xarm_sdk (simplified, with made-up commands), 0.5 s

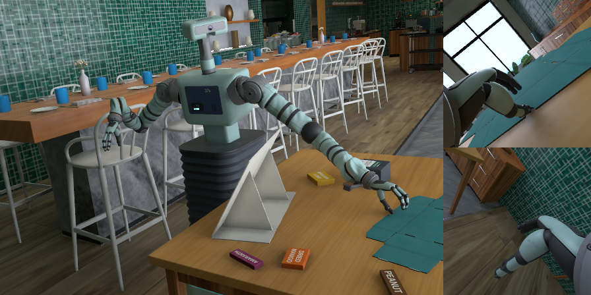R 363 -337 182, 8 2 -100, 96 26 9, 81, tips 13 -10 103, 18 89 104, 3 90 105. L 266 862 24, 23 50 -84, -17 -83 -54, 35, tips 12 -16 104, 18 -63 105, 4 -63 105. Base. Camera 1647 1155 642, -79 -55 -26, -55 83 -10
right.set_servo_cartesian([362.7, -336.7, 181.8, 175.0, 0.2, 105.0])
right.set_gripper_position(850)
right.move_thumb(12.7, -10.5, 103.3)
right.move_index(17.8, 89.1, 104.3)
right.move_middle(3.4, 89.7, 105.3)
left.set_servo_cartesian([266.2, 862.1, 24.4, -147.3, -6.0, -15.7])
left.set_gripper_position(367)
left.move_thumb(11.8, -15.7, 104.4)
left.move_index(17.7, -63.0, 105.2)
left.move_middle(3.5, -63.1, 105.1)
base.move(0.0, 0.0, 0.0)

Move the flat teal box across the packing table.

right.set_servo_cartesian([362.3, -336.4, 182.0, 175.0, 0.1, 104.9])
right.move_thumb(12.6, -10.3, 103.3)
right.move_index(17.8, 89.0, 104.3)
right.move_middle(3.4, 89.6, 105.3)
left.set_servo_cartesian([263.8, 856.3, 23.5, -147.1, -6.0, -15.6])
left.set_gripper_position(377)
left.move_thumb(12.8, -15.1, 104.4)
left.move_index(17.7, -62.5, 105.5)
left.move_middle(3.5, -63.2, 105.1)
